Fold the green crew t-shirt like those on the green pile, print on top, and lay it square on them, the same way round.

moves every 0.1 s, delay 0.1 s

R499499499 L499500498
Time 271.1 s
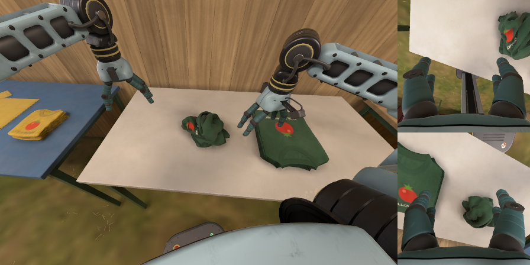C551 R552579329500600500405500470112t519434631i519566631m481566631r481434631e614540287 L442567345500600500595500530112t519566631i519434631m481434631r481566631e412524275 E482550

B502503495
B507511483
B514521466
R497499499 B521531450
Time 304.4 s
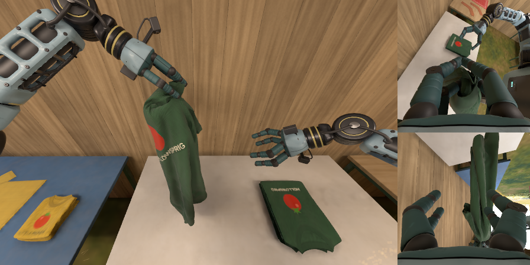C538 R549578332423557528466500406080t519452631i519548631m481548631r481452631e626549248 L486528337577564500527467410000t519501631i519492633m481504627r481523630e402533287 E500538

R496499497500494503500t500509500i500485500m500485500r500515500 L498499491501508501500
R494500496500492504500t500505500i500495500m500495500r500505500 L498499488501512502500
R494500496500491505500t500511500i500484500m500484500r500516500 L498500488500513502500
R494500496500491505500t500499500i500503500m500503500r500497500 L498499487500513502500
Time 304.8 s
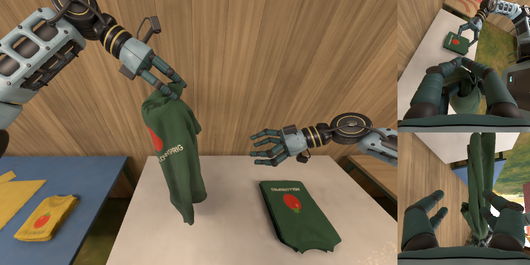C538 R548578331420555523472499404066t519458631i519540631m481540631r481460631e626548249 L486528335576565494520469407000t519501631i519492633m481504627r481523630e402533288 E500538

R494500496501491505500t500498500 L498499487501512501500
R494500496501491504500 L498499487501512501500
R494500495501491504500 L498500487501512501500
R494499495500491504500 L498500487500512502500
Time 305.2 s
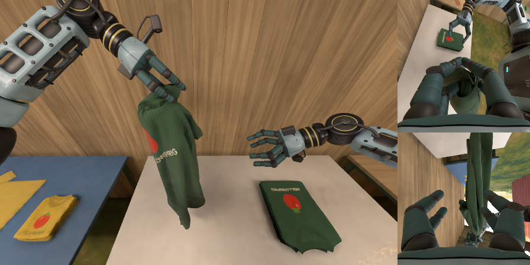C538 R546578330415550514482498402068t519457631i519542631m481542631r481458631e625547251 L486528331573566484507470405000t519501631i519492633m481504627r481523630e404533289 E500538

R494499495500491505500 L498499487500512502500
R493499496501491505500 L498499487500512502500
R494500496501491505500 L498499487501513502500
R493500496501491505500 L498499487501512502500
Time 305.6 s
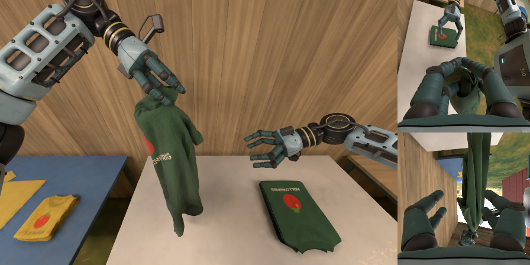C538 R544578329411546506493498400069t519457631i519543631m481543631r481457631e624547255 L485528327569568474494470405000t519501631i519492633m481505627r481523630e407533291 E500538

R493500496500491505500 L498499487501512502500e508495502
R493500496500491504500 L498499487500512501500
R494499496501492504500 L498500487500513501500
R493500495501492504500 L498500487500513501500
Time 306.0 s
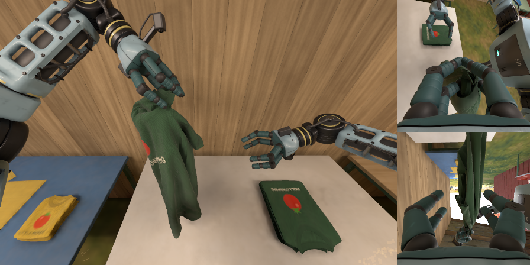C538 R542578328409541496504498400069t519457631i519543631m481543631r481457631e622546259 L485528323564569466482470406000t519501631i519492633m481505627r481523630e409532291 E500538

R494500496501492505500 L498500487501512502500
R493500495500491505500 L498499487501512502500
R494500496500491504500 L498499487501511502500
R495499496 L499499490500509501500
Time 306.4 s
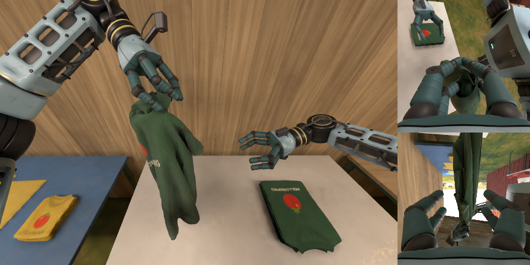C538 R540578327407536487513500401069t519457631i519543631m481543631r481457631e621546263 L484528319557571458469471409000t519501631i519492633m481505627r481523630e411531293 E500538

hold
R498499498500499501500
hold
hold
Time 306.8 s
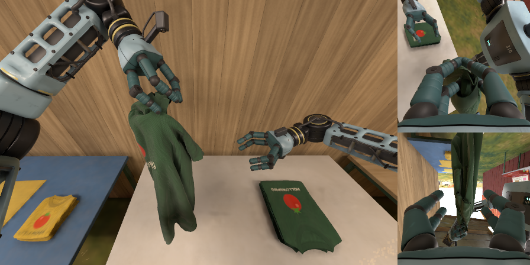C538 R539578326407534483518500402069t519457631i519543631m481543631r481457631e620546265 L484528317554571454464470412000t519501631i519492633m481505627r481523630e413531293 E500538

hold
hold
hold
hold
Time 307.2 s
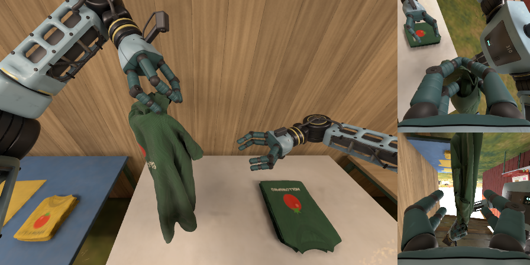C538 R539578326407534483518500402069t519457631i519543631m481543631r481457631e620546265 L484528317554571454464470412000t519501631i519492633m481505627r481523630e413531293 E500538

hold
hold
hold
hold
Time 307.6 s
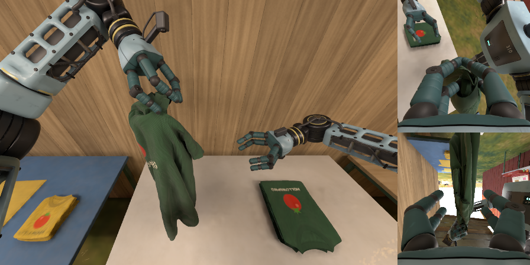C538 R539578326407534483518500402069t519457631i519543631m481543631r481457631e620546265 L484528317554571454464470412000t519501631i519492633m481505627r481523630e413531293 E500538

hold
hold
hold
hold
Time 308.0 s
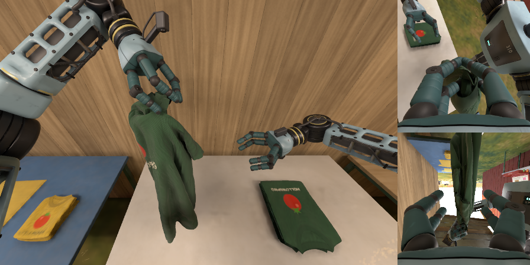C538 R539578326407534483518500402069t519457631i519543631m481543631r481457631e620546265 L484528317554571454464470412000t519501631i519492633m481505627r481523630e413531293 E500538

hold
hold
hold
hold
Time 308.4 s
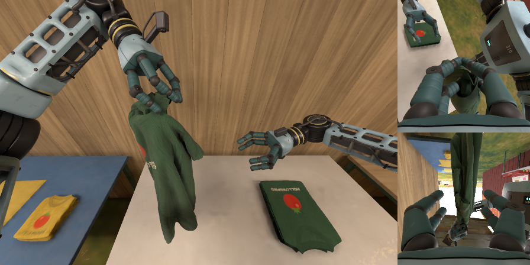C538 R539578326407534483518500402069t519457631i519543631m481543631r481457631e620546265 L484528317554571454464470412000t519501631i519492633m481505627r481523630e413531293 E500538

hold
hold
hold
hold
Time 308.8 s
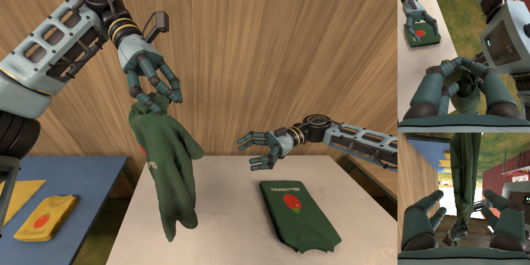C538 R539578326407534483518500402069t519457631i519543631m481543631r481457631e620546265 L484528317554571454464470412000t519501631i519492633m481505627r481523630e413531293 E500538

R498499498
R489495496
R479490495
R472486493500500499500
R469484493
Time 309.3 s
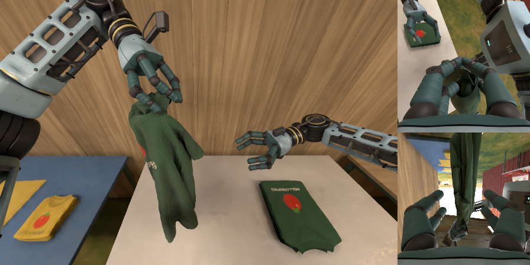C538 R537577326407534483518500402069t519457631i519543631m481543631r481457631e619546266 L484528317554571454464470412000t519501631i519492633m481505627r481523630e413531293 E500538

R468484493
R468484493501500500500
R469484493
R469484492
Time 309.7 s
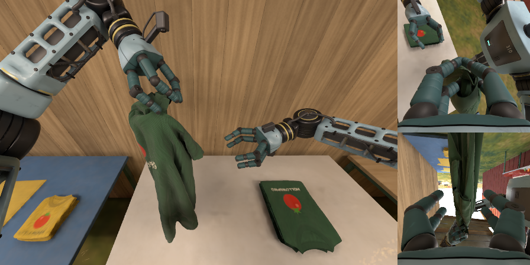C538 R527572324408535483518500402069t519457631i519543631m481543631r481457631e618543268 L484528317554571454464470412000t519501631i519492633m481505627r481523630e413531293 E500538

R470484493e491489511
R469485493e490489512
R469489493e489490513
R467494492e488492514
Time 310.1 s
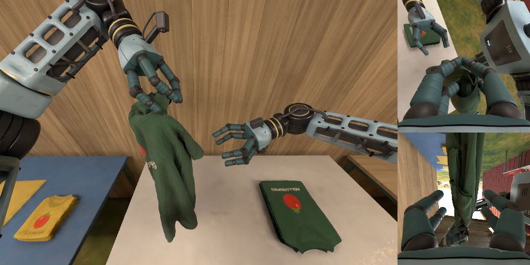C538 R516567322408535483518500402069t519457631i519543631m481543631r481457631e615540271 L484528317554571454464470412000t519501631i519492633m481505627r481523630e413531293 E500538

R467499493
R467502493
R467505493
R468505493
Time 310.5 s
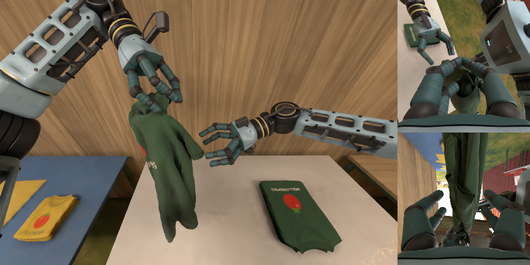C538 R505565320408535483518500402069t519457631i519543631m481543631r481457631e611538276 L484528317554571454464470412000t519501631i519492633m481505627r481523630e413531293 E500538

R477504494
hold
hold
R500499498
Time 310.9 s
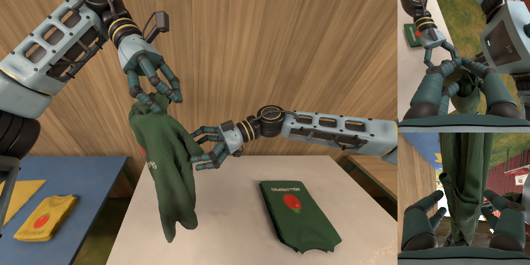C538 R497567319408535483518500402069t519457631i519543631m481543631r481457631e608537280 L484528317554571454464470412000t519501631i519492633m481505627r481523630e413531293 E500538

L500499498
hold
hold
hold
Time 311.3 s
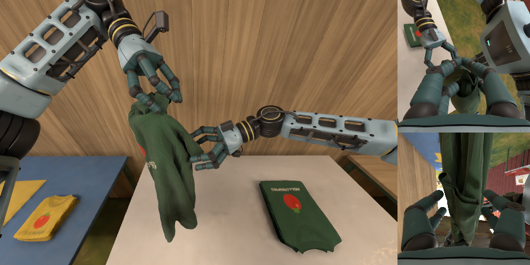C538 R497567319408534483518500402069t519457631i519543631m481543631r481457631e607537280 L484528317554571454464470412000t519501631i519492633m481505627r481523630e413531293 E500538

hold
hold
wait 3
R499499499t500505500i500495500m500495500r500505500
R499498499
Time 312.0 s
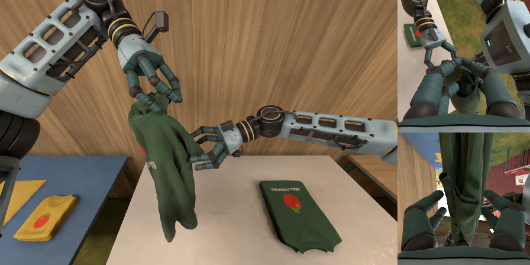C538 R497567319408534483518500402069t519457631i519543631m481543631r481457631e607537280 L484528317554571454464470412000t519501631i519492633m481505627r481523630e413531293 E500538

R498497499i500495500m500495500r500505500
R498496499500501500500t500505500i500495500m500495500r500505500
Rt500505500i500495500m500495500r500505500
Rt500505500i500495500m500495500r500505500
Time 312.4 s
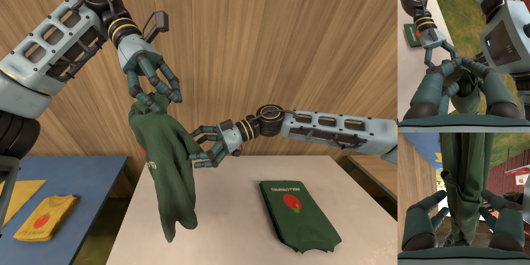C538 R496566319408534484517500402057t519463631i519537631m481537631r481463631e607537280 L484528317554571454464470412000t519501631i519492633m481505627r481523630e413531293 E500538

Rt500505500i500495500m500495500r500505500
Rt500505500i500495500m500495500r500505500
Rt500505500i500495500m500495500r500505500
Rt500505500i500495500m500495500r500505500
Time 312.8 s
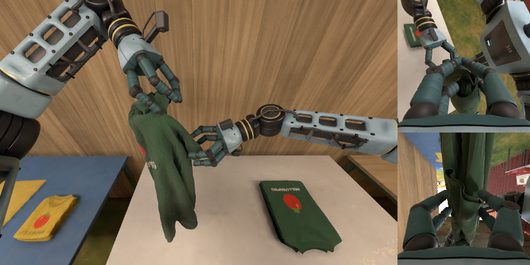C538 R496566319407534484517500401046t519469631i519531631m481532631r481469631e607537280 L484528317554571454464470412000t519501631i519492633m481505627r481523630e413531293 E500538

Rt500505500i500495500m500495500r500505500
Rt500506500i500495500m500495500r500505500
Rt500506500i500495500m500495500r500505500
Rt500506500i500495500m500495500r500505500
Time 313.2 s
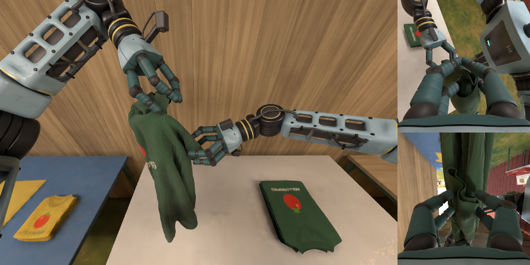C538 R496566319407534484517500401034t519476631i519526631m481526631r481474631e607537280 L484528317554571454464470412000t519501631i519492633m481505627r481523630e413531293 E500538

Rt500506500i500495500m500495500r500505500
Rt500506500i500495500m500495500r500505500
Rt500506500i500495500m500495500r500505500
Rt500506500i500495500m500495500r500505500
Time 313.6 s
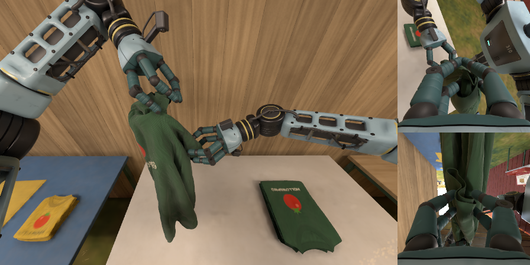C538 R496566319407534484517500401019t519484631i519520631m481520631r481480631e607537280 L484528317554571454464470412000t519501631i519492633m481505627r481523630e413531293 E500538

Rt500506500i500495500m500495500r500505500
Rt500506500i500495500m500495500r500505500
Rt500506500i500495500m500495500r500505500
Rt500506500i500495500m500495500r500505500
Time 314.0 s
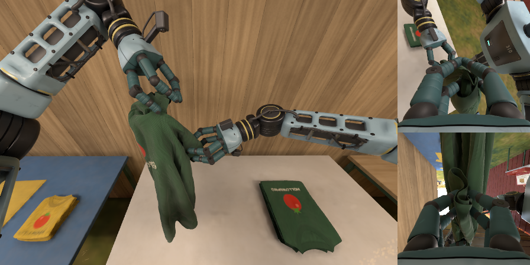C538 R496566319407534484517500401007t519491631i519514631m481514631r481486631e607537280 L484528317554571454464470412000t519501631i519492633m481505627r481523630e413531293 E500538

Rt500506500i500495500m500495500r500505500
Rt500506500i500495500m500495500r500505500
Rt500505500i500494500m500495500r500505500
Rt500505499i500493499m500495500r500505500
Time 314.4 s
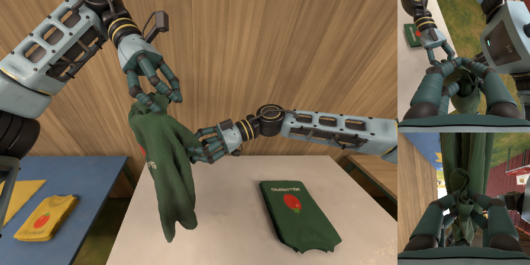C538 R496566319407534484517500401001t519496632i519512632m481510631r481490631e607537280 L484528317554571454464470412000t519501631i519492633m481505627r481523630e413531293 E500538

Rt500503499i500497499m500494500r500506500
Rm500493499r500507499
Rm500492498r500508498
Rt500509496i500487495m500488495r500512495
Rt500520488i500470483m500471482r500529482
Rt500529479i500458469m500459467r500541467
Rt500532476i500455464m500456462r500544462
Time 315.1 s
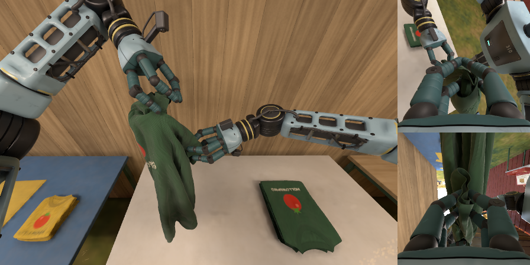C538 R496566319407534484517500401000t518496632i519512632m481509633r481491633e607537280 L484528317554571454464470412000t519501631i519492633m481505627r481523630e413531293 E500538

hold
R500499498
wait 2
R509495497506499497500
R518490497511498494500
R526486497516498491500
R528485497517498490500
